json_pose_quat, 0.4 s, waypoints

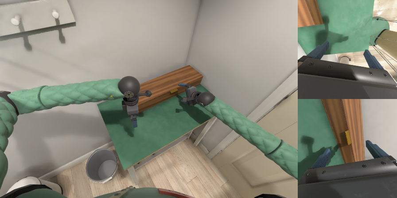R 761 -201 133, 72 45 -54, 46 29 84, 110. L 516 93 219, 0 0 -100, -98 -21 0, 110. Base. Head 2 50. Camera 138 1 813, 64 2 -77, 3 -100 0
{"right": {"position": [0.761, -0.201, 0.133], "rotation": [0.233, 0.426, 0.767, 0.420], "gripper": 0.110}, "left": {"position": [0.516, 0.093, 0.219], "rotation": [0.002, 0.778, -0.629, 0.000], "gripper": 0.110}, "base": [0.000, 0.000, 0.000], "head": [0.035, 0.872]}

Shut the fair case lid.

{"right": {"position": [0.715, -0.251, 0.175], "rotation": [0.175, 0.454, 0.815, 0.316]}, "left": {"rotation": [0.003, 0.778, -0.629, 0.000]}}
